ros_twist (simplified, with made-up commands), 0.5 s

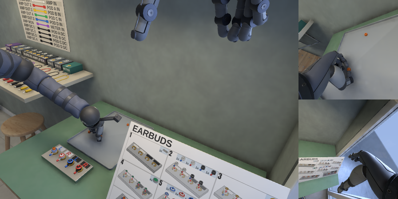R 480 -100 582, 0 0 -100, 100 0 0, 96, tips 15 -12 123, 21 106 124, 4 106 125, -13 107 122, -28 104 102. L 425 423 3, 0 0 -100, -26 -97 0, 6, tips 17 -32 106, 18 -62 108, 6 -44 74, -10 -40 66, -21 -39 60. Base. Camera 350 -301 618, 34 80 -49, 93 -37 6

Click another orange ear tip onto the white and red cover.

right_twist: {linear: {x: 0.000, y: 0.000, z: 0.000}, angular: {x: 0.00, y: 0.00, z: 0.00}}
right_gripper: {position: 0.096}
right_thumb: {thumb_x: 0.000, thumb_y: 0.000, thumb_z: 0.000}
right_index: {index_x: 0.000, index_y: 0.000, index_z: 0.000}
right_middle: {middle_x: 0.000, middle_y: 0.000, middle_z: 0.000}
right_ring: {ring_x: 0.000, ring_y: 0.000, ring_z: 0.000}
right_little: {little_x: 0.000, little_y: 0.000, little_z: 0.000}
left_twist: {linear: {x: 0.000, y: 0.000, z: 0.000}, angular: {x: 0.00, y: 0.00, z: 0.00}}
left_gripper: {position: 0.000}
left_thumb: {thumb_x: 0.000, thumb_y: -0.004, thumb_z: -0.002}
left_index: {index_x: 0.001, index_y: 0.011, index_z: -0.001}
left_middle: {middle_x: 0.000, middle_y: 0.000, middle_z: 0.000}
left_ring: {ring_x: 0.000, ring_y: 0.000, ring_z: 0.000}
left_little: {little_x: 0.000, little_y: 0.000, little_z: 0.000}
cmd_vel: {linear: {x: 0.000, y: 0.000}, angular: {z: 0.000}}
